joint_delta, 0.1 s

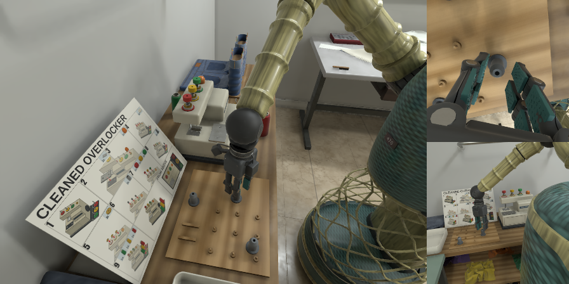R joints 129 -1 45 94 -42 -54 102, 698 155 61, 0 0 -100, -64 -77 0, 37. Torso joints 469. Base. Camera 750 582 617, 4 -75 -66, -100 -5 0

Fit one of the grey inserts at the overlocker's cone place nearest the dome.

R484496495501485515510500 T502
